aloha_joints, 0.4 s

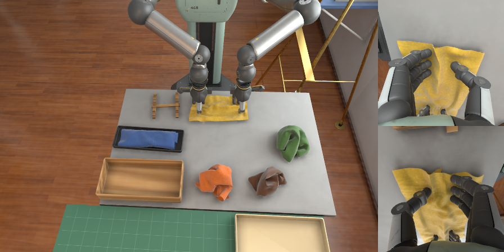R joints 108 6 -120 86 -64 22 -15, 545 -21 799, -3 -1 -100, -100 -7 3, 37, tips 0 -28 145, 23 26 147, 0 26 146, -23 25 146. L joints 106 30 -117 98 -71 12 -19, 537 173 798, -2 1 -100, 100 7 -2, 36, tips 0 28 145, 23 -26 147, 0 -26 146, -23 -27 147. Torso joints 607. Base. Camera 1346 13 1870, -54 -6 -84, -5 100 -4
[1.857, 0.526, -2.036, 1.717, -1.237, 0.211, -0.337, 0.29, 0.000, 0.028, 0.145, 0.023, -0.026, 0.147, 0.000, -0.026, 0.146, -0.023, -0.027, 0.147, 1.889, 0.108, -2.100, 1.499, -1.113, 0.376, -0.255, 0.29, 0.000, -0.028, 0.145, 0.023, 0.026, 0.147, 0.000, 0.026, 0.146, -0.023, 0.025, 0.146, 0.607, 0.000, 0.000, 0.000]

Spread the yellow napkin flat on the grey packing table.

[1.855, 0.545, -2.030, 1.766, -1.241, 0.200, -0.310, 0.29, 0.000, 0.028, 0.145, 0.023, -0.026, 0.147, 0.000, -0.026, 0.146, -0.023, -0.026, 0.147, 1.888, 0.126, -2.085, 1.558, -1.118, 0.356, -0.219, 0.29, 0.000, -0.027, 0.145, 0.023, 0.026, 0.147, 0.000, 0.026, 0.146, -0.023, 0.026, 0.146, 0.607, 0.000, 0.000, 0.000]
